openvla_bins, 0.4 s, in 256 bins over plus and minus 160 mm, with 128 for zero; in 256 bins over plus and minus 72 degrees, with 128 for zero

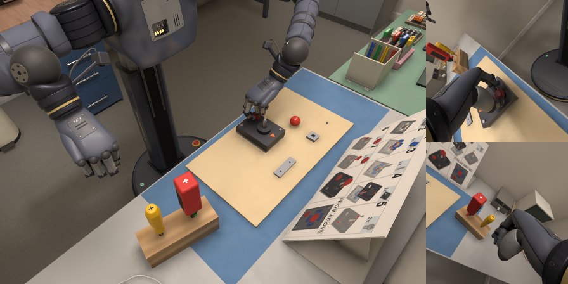R -199 49 591, 4 64 77, 70 53 -48, 0, tips 21 44 80, 17 47 124, 7 43 74, -10 40 67, -22 39 60. L 138 -93 940, 5 64 76, 87 -40 29, 18, tips 15 -30 124, 24 -62 126, 6 -63 125, -10 -42 56, -22 -42 52. Base. Camera 1585, -5 -64 -77

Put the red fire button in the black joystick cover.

128 128 128 128 128 128 1 128 128 128 128 128 128 128 128 128 128 128 128 128 128 128 127 128 129 129 128 128 8 128 128 128 128 128 128 128 128 128 128 128 128 128 128 128 128 128 128
